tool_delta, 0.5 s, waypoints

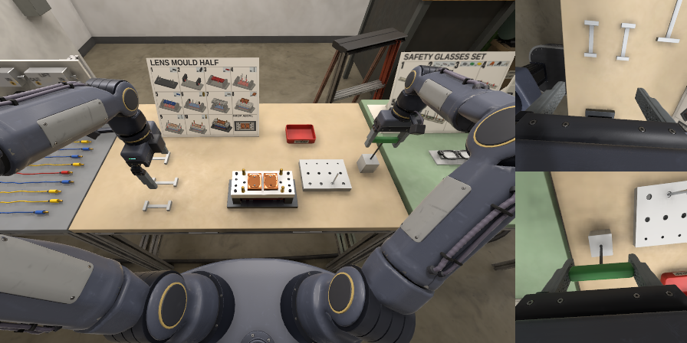R 416 517 475, 0 100 0, -100 0 1, 83. L -278 469 343, 0 100 0, 0 0 100, 110. Base. Head 0 55. Camera 656, 0 82 57, 100 0 0

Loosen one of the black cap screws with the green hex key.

R513564425500500548487 L500500500
